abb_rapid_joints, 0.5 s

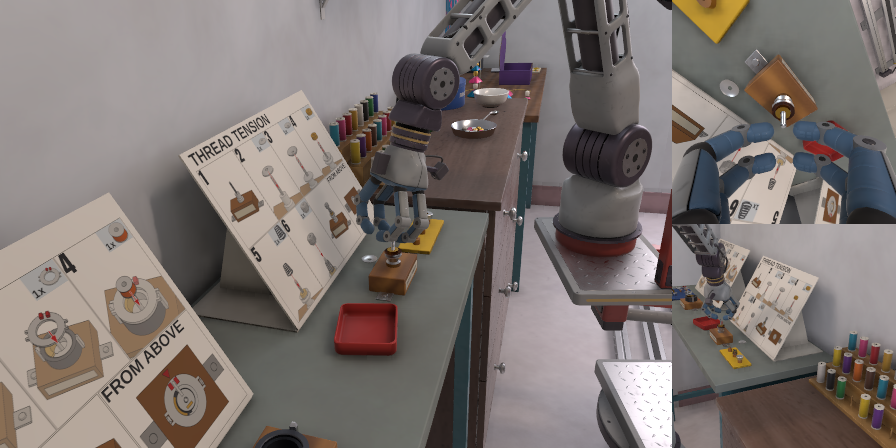R joints -37 14 112 0 33 -90, 761 337 84, 28 21 -94, -60 80 0, 18, tips 18 -17 131, 18 17 131, -18 17 131, -18 -17 131. Torso joints 276. Base. Camera 729 1150 484, 12 -90 -41, -99 -10 -7
MoveAbsJ [-37.2,14.2,111.9,-0.1,33.4,-89.9], vmax, fine, tool0;
g_MoveTo 18.0;
Set_thumb [18.1,-17.1,130.6];
Set_index [18.4,16.9,130.5];
Set_middle [-18.4,16.7,130.6];
Set_ring [-18.4,-16.7,130.6];
Set_torso [276.0];
Set_base [0.0,0.0,0.0];

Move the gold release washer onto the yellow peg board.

MoveAbsJ [-37.0,15.7,113.9,0.2,29.7,-90.3], vmax, fine, tool0;
g_MoveTo 17.5;
Set_thumb [18.5,-17.6,130.9];
Set_index [18.4,16.6,130.7];
Set_middle [-18.4,17.2,130.4];
Set_ring [-18.4,-17.2,130.3];
Set_base [0.0,-0.1,0.0];
